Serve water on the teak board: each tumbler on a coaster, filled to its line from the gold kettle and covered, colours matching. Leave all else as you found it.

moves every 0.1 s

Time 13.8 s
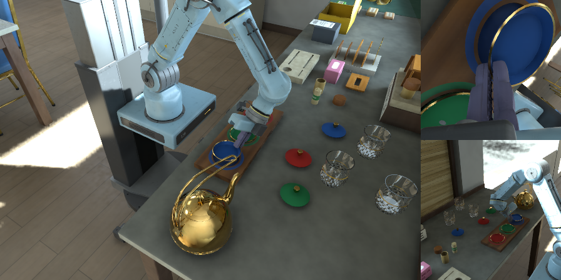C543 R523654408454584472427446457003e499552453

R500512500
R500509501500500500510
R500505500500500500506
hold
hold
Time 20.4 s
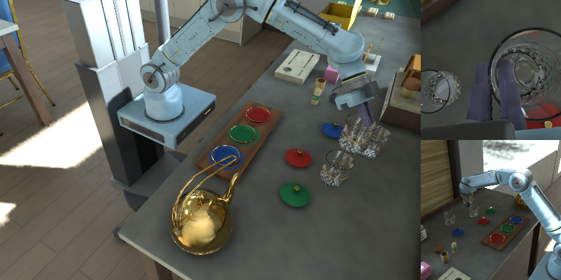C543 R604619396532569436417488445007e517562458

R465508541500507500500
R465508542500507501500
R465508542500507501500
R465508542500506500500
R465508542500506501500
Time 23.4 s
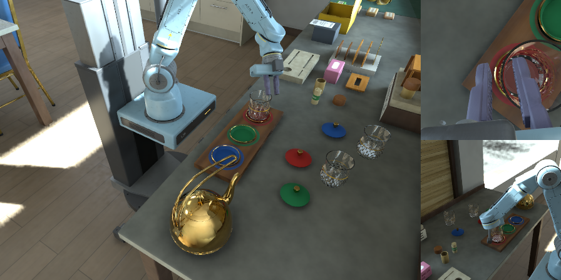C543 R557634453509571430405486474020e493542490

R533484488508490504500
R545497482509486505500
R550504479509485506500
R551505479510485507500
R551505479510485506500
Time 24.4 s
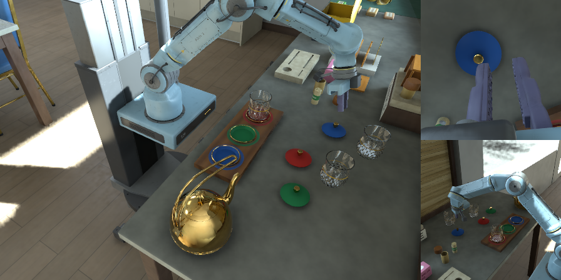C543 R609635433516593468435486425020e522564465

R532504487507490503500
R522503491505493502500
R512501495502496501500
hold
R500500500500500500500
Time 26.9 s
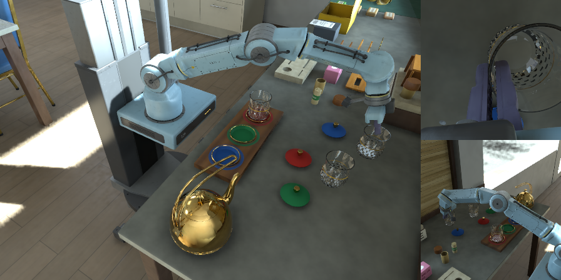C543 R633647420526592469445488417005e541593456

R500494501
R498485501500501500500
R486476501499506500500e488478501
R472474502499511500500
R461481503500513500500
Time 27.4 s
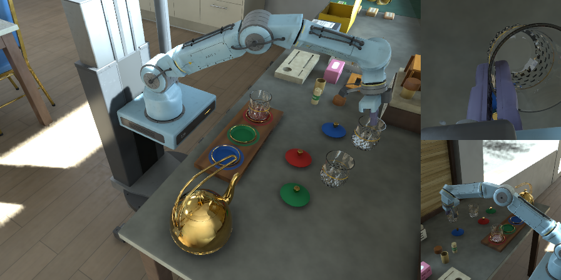C543 R625638420523591466436488424005e536584457

R454492504500513500500
R450498504500513501500
R448499505500514501500
R446500505500514501500
R445499505500514501500
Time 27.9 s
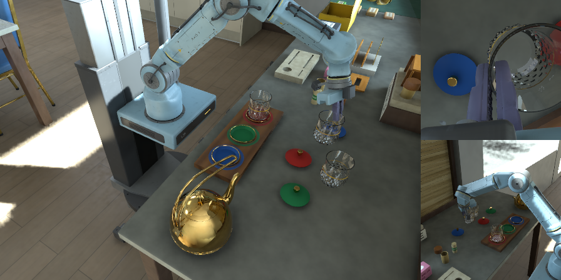C543 R596637423514591462419488443005e518561462

R446499505500514501500
R445500506500514501500
R445500506500514500500
R445499505500515500500
R446499505500515501500
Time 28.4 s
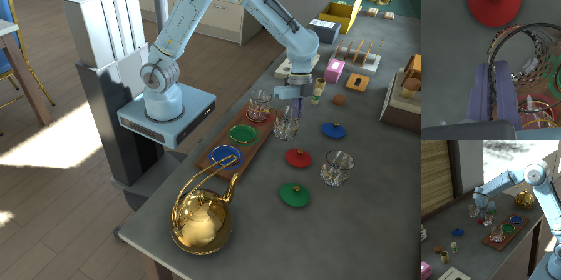C543 R566637425503591459406489468005e501548469

R446500506500514501500
R448500506500513501500
R450500505500513501500
R459501504500511501500
R472503503500508501500
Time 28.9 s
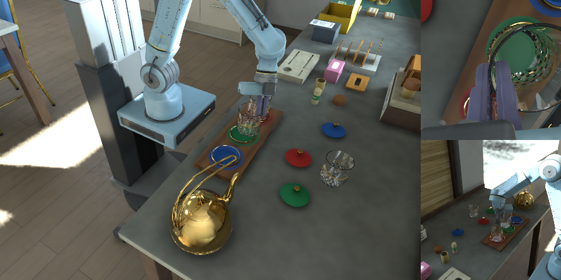C543 R540637427493591460401488490005e486541476

R485503502500505501500
hold
hold
hold
hold
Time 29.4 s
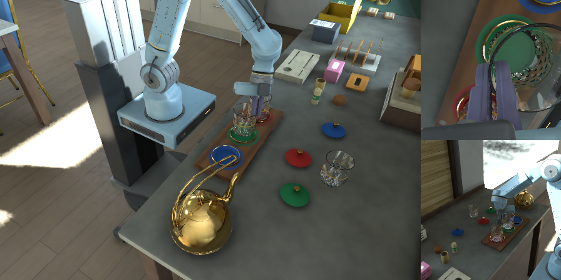C543 R537638428491591460401488493005e485540476

R500505499
R500511499
R500512499
R500509500500500500510
R500505500
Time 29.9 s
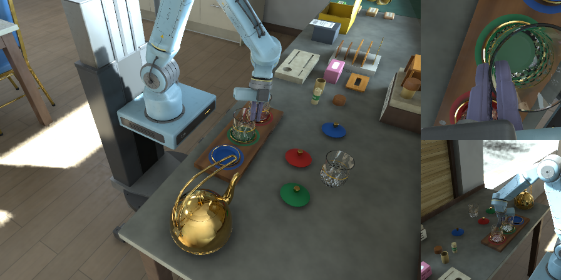C543 R538643427492591460401488493008e488541475

hold
hold
R501499500
R503492500
R506485499500500500504
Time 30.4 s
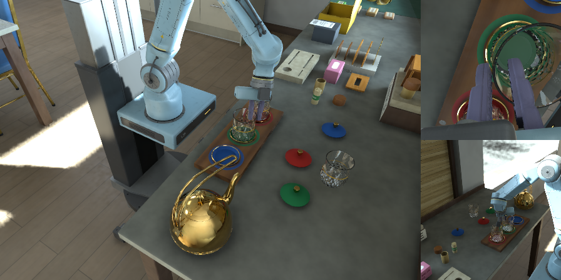C543 R539641427491591460401488493016e487541475

R513482495501497500500
R523482490502493501500
R534489483503488501500e513508483
R541498477504485501500
R545503474505483501500
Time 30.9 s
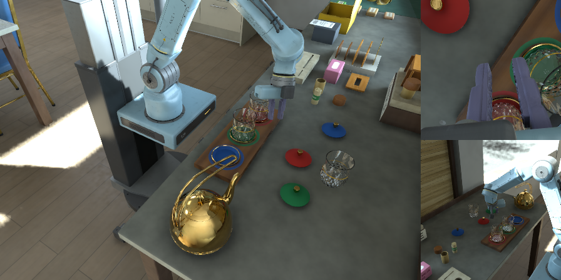C543 R555635419497593464405487473020e492544469

R546503476505483502500
R545502475504483501500
R544502475504483501500
R542502477504484501500
R539502479504486501500
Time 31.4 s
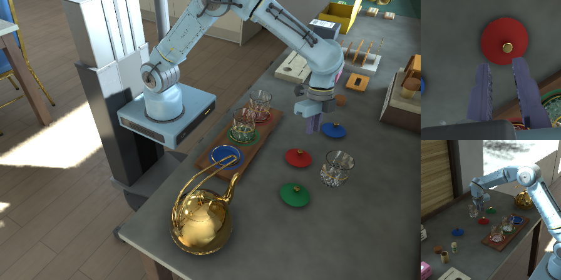C543 R580636406504596473418487444020e507557455

R529501484503489500500
R518501490501493500500
R508500496500497500500
R503500499
hold
hold
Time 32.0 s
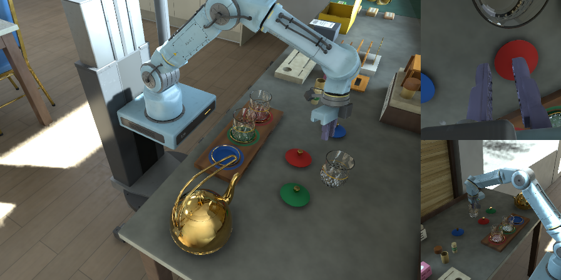C543 R586636402506597475424488436020e513563449

R507501494499499499500
R514501486498498498500
R522505478497498497500
R524509475496498497500
R518518480497498498500
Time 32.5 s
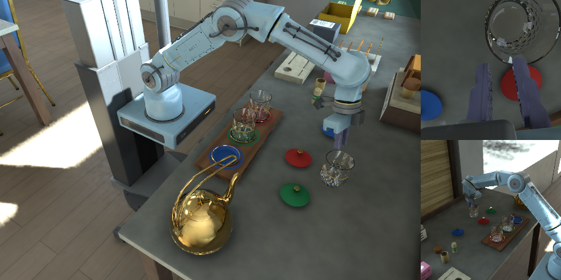C543 R595638394510595471425488435020e519571445

R509522488
R502519493
R501514495
R500508498
hold
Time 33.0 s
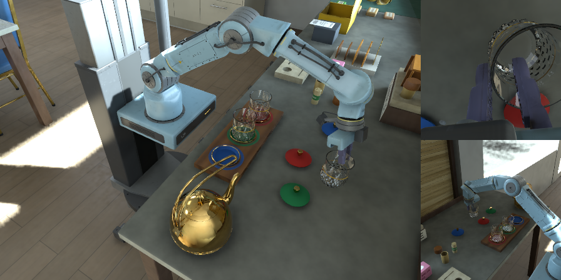C543 R597647390511595470426488434020e522577442

hold
R500499500499500500480
hold
R500500500500500500500
hold
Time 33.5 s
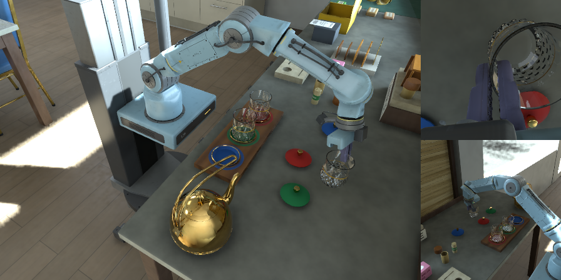C543 R597647390511595469426487434005e522576442

hold
hold
R500499500
R500493500
R497486501500501500500
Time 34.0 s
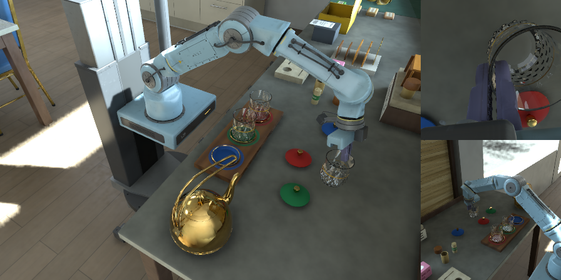C543 R597646390511595470426488434004e522576442

R483482503500504500500
R468483506500507500500e476472507
R458487508500509500500e471467510
R453492509500510500500e470467513
R450493510500510501500e470470515
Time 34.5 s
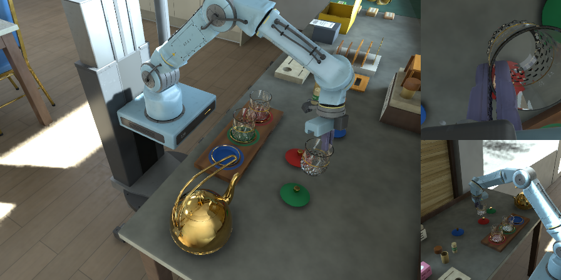C543 R580639393508595469418488445004e510562447

R449494510500510501500
R451494510500509501500
R450494510500509501500
R449494510500510500500
R451494510500510500500
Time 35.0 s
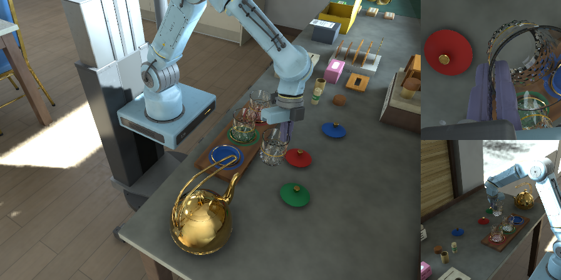C543 R552636398502595468409488461004e493548456

R450494510500510501500
R451495509500509501500
R454499509500509501500
R459503508500509500500
R472508505500507500500
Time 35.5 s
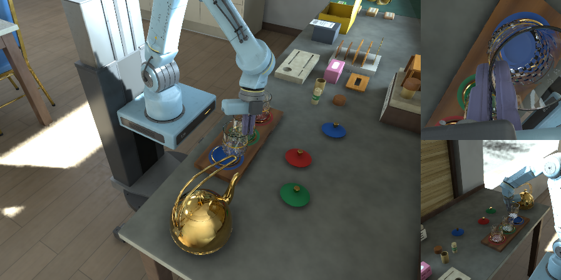C543 R526635403496595468403488478004e479541466

R486510503500504501500
R495507501500502501500
hold
hold
hold
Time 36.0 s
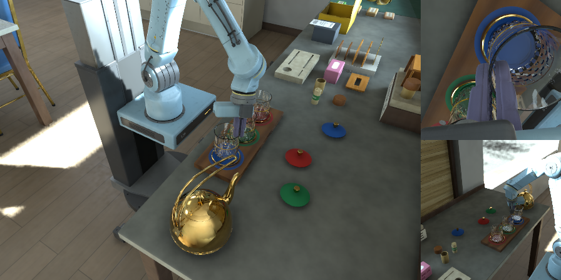C543 R522638404494595468402488482004e479540466

R501506500
R501511500
R501512500
R500510500500501500510
hold
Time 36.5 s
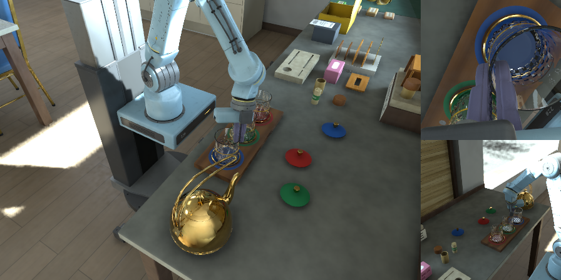C543 R523643403494595468402488482007e481542464

hold
hold
R500499500
R502493501
R504484501500499500516
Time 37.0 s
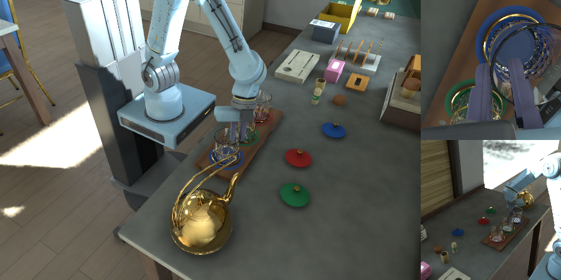C543 R523641404494595468402488482018e481542464

R503471498498498501500
R500461494496496502500
R493457487493493503500
R485457478490491503500
R480459471489490503500
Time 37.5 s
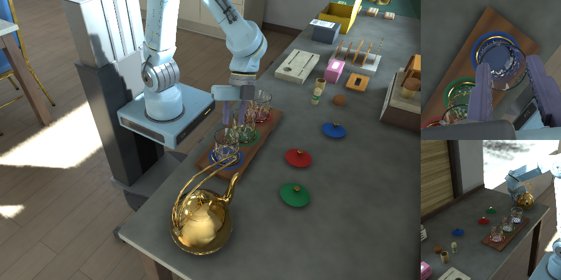C543 R520619397495590456406481473032e473538472

R478462468489490504500
R477463466489490504500
R476463466489490504500
R476464467489490504500
R478464468489490504500
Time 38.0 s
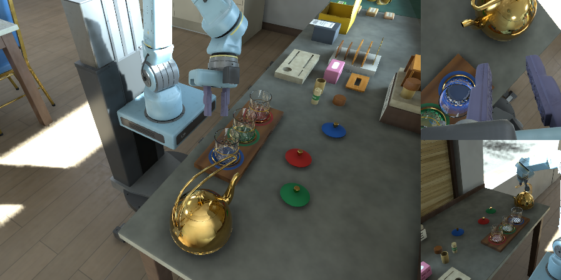C543 R507599378499579438414467460032e466536475

R477463467488490504500
R477465468489491504500
R477465468489491504500
R478469468488490503500
R480486470487489504500
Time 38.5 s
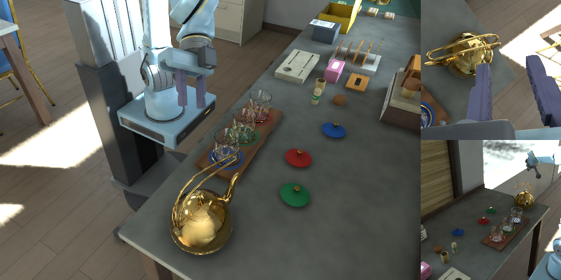C543 R495581360507563423425452454032e462536475

R483504474488489504500
R490516483491491503500
R494521491493494502500
R497522495494495502500
R497522495495496502500
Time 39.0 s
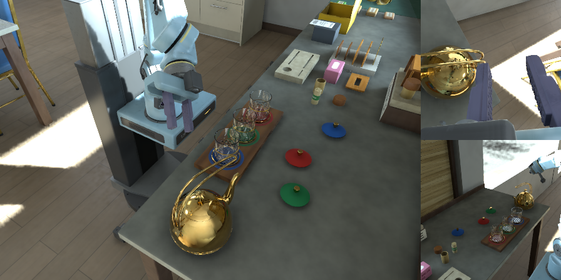C543 R490590353515552416435441452032e463537471

R497521496496496501500
R499517497497496501500
R498514497497497501500e517503496
R499513497497498501500e519503496
R499513498497497501500
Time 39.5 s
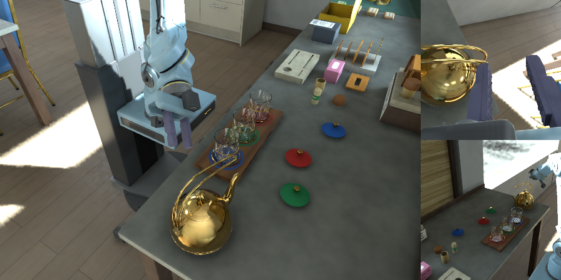C543 R490599351520547414439437452032e470538468

R496513497497498501500
R497514497497498501500
R499516496496497501500e508505489
R496526494494494502500e511508479
R495535492492493503500e518513470
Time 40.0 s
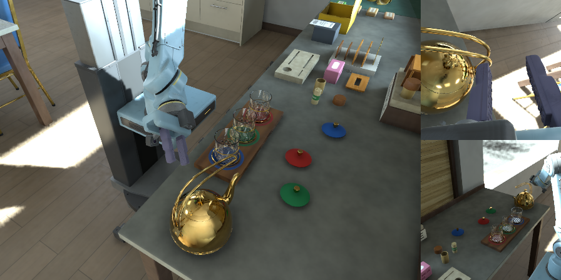C543 R488610349525540412445431453032e477541461

R496531493494494503500e517513473
R497520496496496502500e510510481
R498509499
R500503500
hold
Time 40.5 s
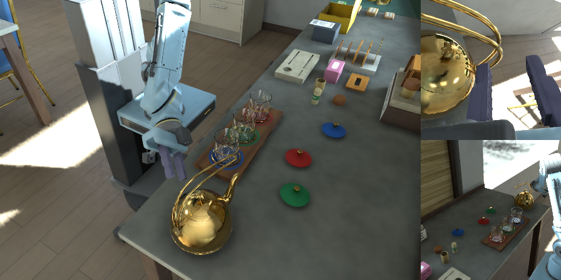C543 R487618347529536411449427454032e482545453

hold
R502502494
R504505487
R506508481500501500500
R507508478
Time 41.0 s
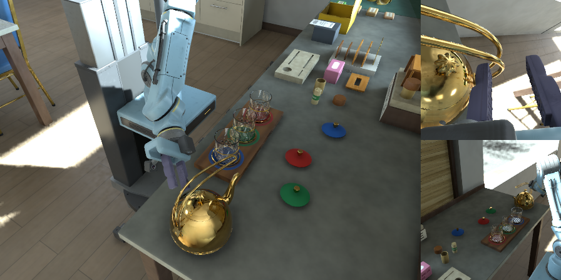C543 R489620341528536411449427455032e485548449

R507507479
R504505482500501500500
R502502487
R501501490
hold
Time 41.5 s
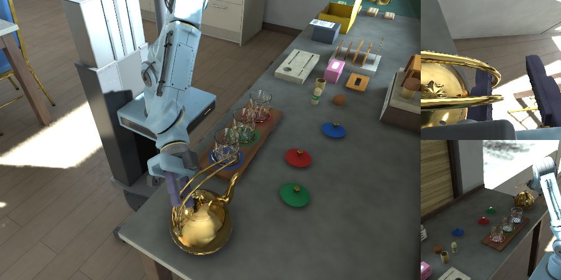C543 R491622333527536411448427455032e488553442

hold
R500499500500500500468
hold
hold
hold
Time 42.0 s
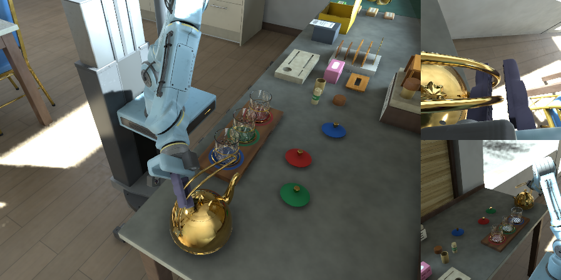C543 R491622333527536411448427455009e488553442

hold
hold
R500498500
R500491500500499499500
R502480501499498500500
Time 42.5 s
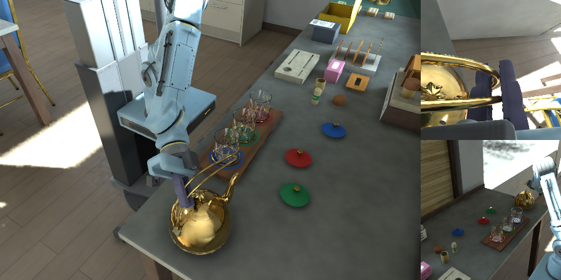C543 R491620332528535411449426455008e488553442

R507467505498495501500
R513458510498490502500
R518456515497487503500
R522461519496486503500
R529470523496486502500
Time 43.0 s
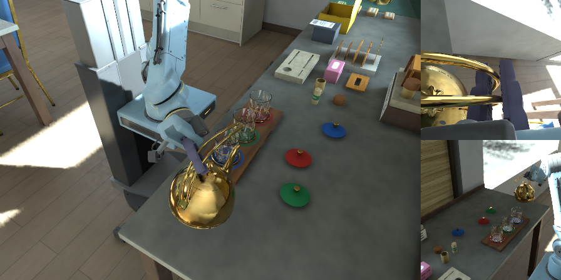C543 R501601339544531416464420452008e478545452

R531476527497486502500
R533483530498486501500
R533488531498487500500
R535491532498487500500
R535491533499487501500
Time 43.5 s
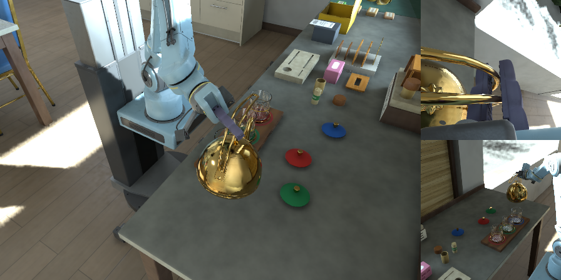C543 R519594356563528428478417449008e473540463

R533491533499488501500
R532491532499488500500
R533491533499487500500
R532491533499487500500
R532490534498487500500
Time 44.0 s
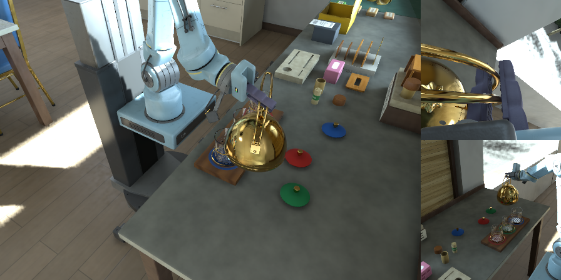C543 R537590374579527444492415448008e470538470

R532491534498488500500
R531491534498488500500
R531491535499487500500
R530491534499487500500
R530490535498487500500
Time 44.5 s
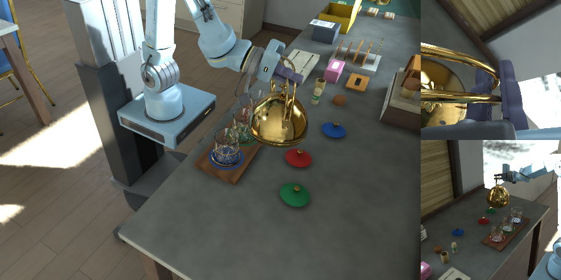C543 R554586393590525464504413451008e469537474

R530491535498487500500
R529492535498487499500
R528499535498486499500
R527508534498485500500
R523520530498484500500e520505493
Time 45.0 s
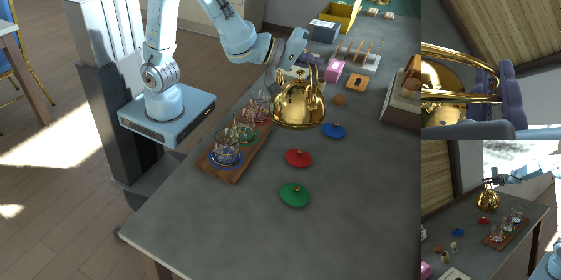C543 R570587413597522488515411458008e473537474

R516529525498484499500
R510536519498485500500
R505537514498487500500
R503530509498490500500
R502520506499493501500
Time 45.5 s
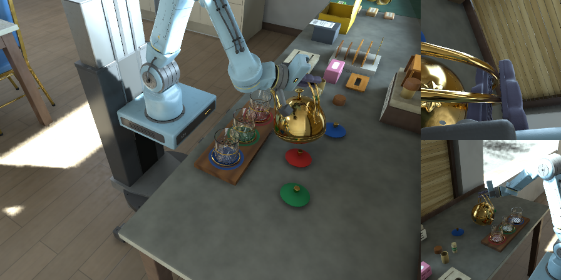C543 R575605421597520511523409466008e486542466

R500508503
R498501501
R498498500500500500500
hold
hold
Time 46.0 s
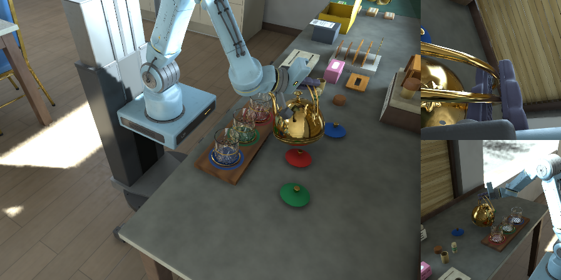C543 R575607422597521513524409466008e487543465

R497495503497500499500
R495491507495499497500
R492488511493498496500
R491487512492498495500
R491487512492499494500
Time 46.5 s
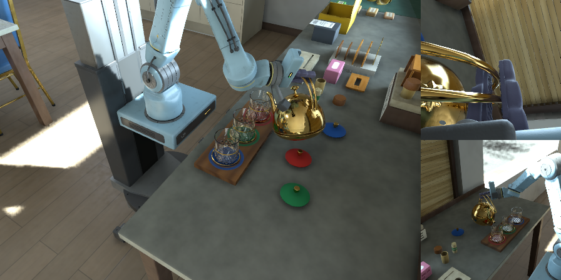C543 R571602426598515513518404478008e484541468

R491486513491498494500
R491486513491498495500
R491486512491498494500
R492489511492498495500
R494492508494499496500
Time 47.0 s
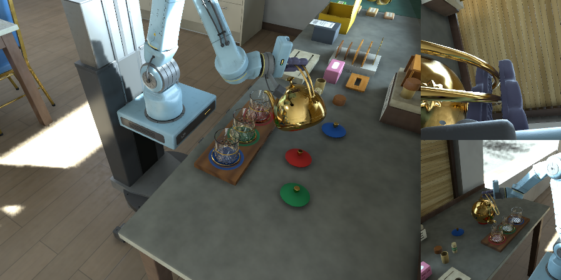C543 R567597432599508514509401492008e478539472

R496494505
R499496502498500498500
hold
R500498500498500499500
hold
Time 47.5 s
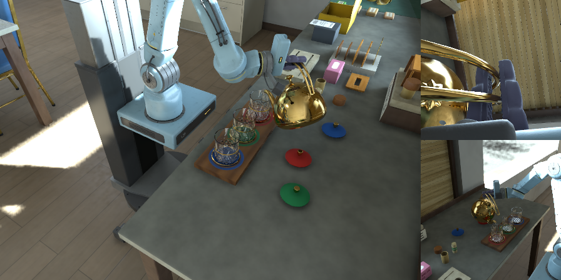C543 R567596433599506514507400494008e477539473

hold
hold
hold
R499497500
hold
